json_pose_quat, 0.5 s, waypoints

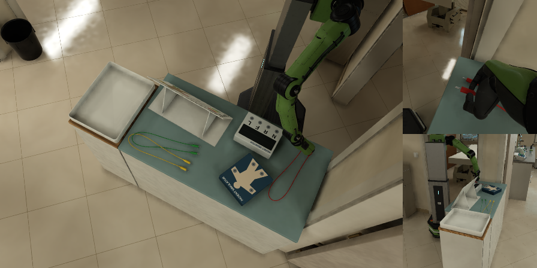R 125 -479 860, 4 33 -94, 92 -37 -9, 1, tips 18 34 106, 18 57 108, 6 44 65, -10 42 58. Base. Camera -282 -1249 2526, -7 39 -92, 97 25 3
{"arm": {"position": [0.125, -0.479, 0.860], "rotation": [0.129, -0.821, -0.546, -0.110], "gripper": 0.001, "thumb": [0.018, 0.034, 0.106], "index": [0.018, 0.057, 0.108], "middle": [0.006, 0.044, 0.065], "ring": [-0.010, 0.042, 0.058]}, "base": [0.000, 0.000, 0.000]}

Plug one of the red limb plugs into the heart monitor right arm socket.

{"arm": {"position": [0.121, -0.482, 0.882], "rotation": [0.059, -0.874, -0.466, 0.128], "gripper": 0.000, "thumb": [0.019, 0.041, 0.103], "index": [0.020, 0.052, 0.104], "middle": [0.006, 0.045, 0.064], "ring": [-0.010, 0.043, 0.056]}}
